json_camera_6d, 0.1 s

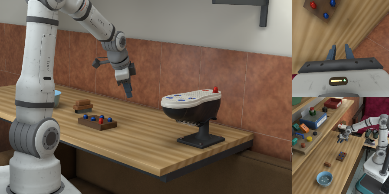R -63 -21 1692, 22 77 60, -4 -60 80, 29. Base. Camera 478, 4 -98 -21
{"arm": {"position": [-0.063, -0.021, 1.692], "rotation": [-0.976, 0.194, 0.102, -0.037, -0.604, 0.796], "gripper": 0.029}, "base": [0.000, 0.000, 0.000]}

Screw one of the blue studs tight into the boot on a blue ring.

{"arm": {"position": [-0.100, -0.010, 1.707], "rotation": [-0.987, 0.161, -0.030, -0.108, -0.505, 0.857], "gripper": 0.029}, "base": [0.000, 0.000, -0.001]}
